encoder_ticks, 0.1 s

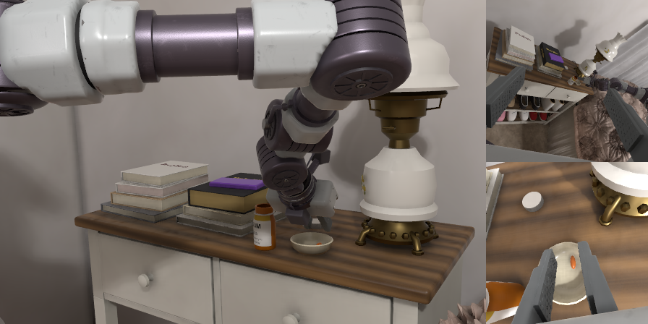R joints 78 105 -106 112 -22 -37 -63, 389 -653 865, 58 -46 -67, -63 -78 0, 28. L joints 69 52 -26 119 -58 21 -61, 487 88 1217, 25 -94 -22, -85 -32 42, 104. Torso joints 672. Camera -472 -356 1145, 97 -18 -17, -18 -98 -3
2934,3243,845,3328,1803,1631,1335,28,2829,2643,1753,3397,1386,2290,1357,104,672

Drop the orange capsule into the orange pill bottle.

2932,3229,842,3328,1792,1605,1366,16,2829,2643,1753,3397,1386,2290,1357,104,672
